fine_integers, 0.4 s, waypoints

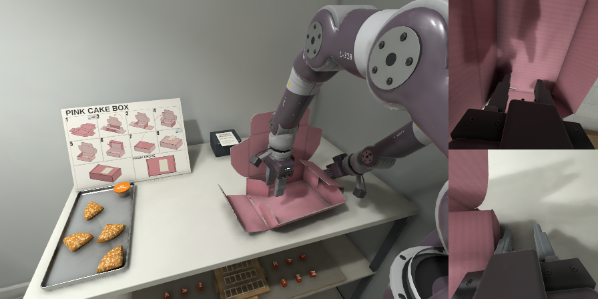R 562 -107 900, 65 6 -75, 8 -100 -1, 39. L 518 127 935, 1 0 -100, -100 -5 -1, 46. Base. Camera 33 424 1418, 82 -22 -53, -26 -96 -1
56235,-10673,90045,-29028,-1018,-10867,3916,51762,12691,93498,-22698,21666,-68,4617,0,0,0

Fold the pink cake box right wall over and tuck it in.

56000,-11585,88810,-29197,-1071,-11042,920,51821,12685,93244,-22737,21706,-10,4612,-7,-12,-1
